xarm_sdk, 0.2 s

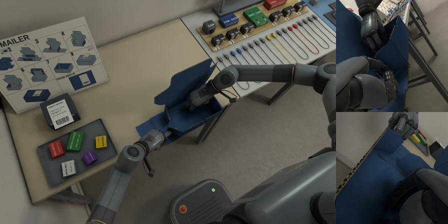R 520 -77 869, 10 1 -100, 10 99 2, 17, tips 17 31 123, 25 63 124, 6 66 124, -13 40 66. L 449 151 861, 9 -23 -97, -38 89 -25, 0, tips 35 -77 94, 29 -109 121, 6 -40 65, -13 -38 59. Base. Camera 213 315 1791, 34 -26 -90, -49 -87 7
right.set_servo_cartesian([519.8, -77.2, 869.1, 179.0, 5.6, 174.1])
right.set_gripper_position(149)
right.move_thumb(16.5, 31.3, 122.6)
right.move_index(25.0, 63.4, 123.8)
right.move_middle(5.6, 65.8, 124.2)
right.move_ring(-13.1, 40.4, 65.8)
left.set_servo_cartesian([448.8, 151.1, 861.2, -165.7, -0.4, -157.1])
left.set_gripper_position(0)
left.move_thumb(35.4, -77.3, 94.3)
left.move_index(29.4, -108.6, 120.9)
left.move_middle(5.6, -40.4, 64.7)
left.move_ring(-13.0, -37.8, 59.4)
base.move(0.0, 0.0, 0.0)

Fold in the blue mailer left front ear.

right.set_servo_cartesian([519.8, -80.6, 860.6, 179.6, 5.4, 174.1])
right.set_gripper_position(186)
right.move_thumb(16.5, 28.4, 123.2)
right.move_index(25.0, 65.4, 124.7)
right.move_middle(5.6, 65.9, 124.1)
right.move_ring(-13.2, 40.4, 65.9)
left.set_servo_cartesian([472.4, 128.8, 861.8, -166.1, -1.3, -163.7])
left.move_thumb(34.9, -77.2, 94.4)
left.move_index(29.4, -110.5, 120.4)
left.move_middle(5.6, -40.4, 65.0)
left.move_ring(-12.8, -37.8, 59.3)
